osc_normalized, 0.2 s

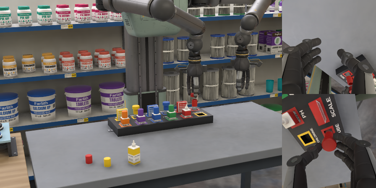R 222 134 121, 1 1 -100, -95 30 0, 30, tips 0 -24 145, 23 18 146, 0 24 147, -23 19 146. L 278 354 139, 1 0 -100, 71 -71 1, 36, tips 0 28 145, 23 -26 147, 0 -26 147, -23 -25 147. Base. Camera 1908 -711 608, -92 31 -25, 33 94 -3

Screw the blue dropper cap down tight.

[0.003, 0.011, -0.043, 0.000, 0.000, 0.000, 0.76, 0.000, 0.000, 0.000, 0.000, 0.000, 0.000, 0.000, 0.000, 0.000, 0.000, 0.000, 0.000, -0.002, -0.001, 0.002, 0.000, 0.000, 0.000, 0.44, 0.000, 0.000, 0.000, 0.000, 0.000, 0.000, 0.000, 0.000, 0.000, 0.000, 0.000, 0.000, 0.000, 0.000, 0.000]
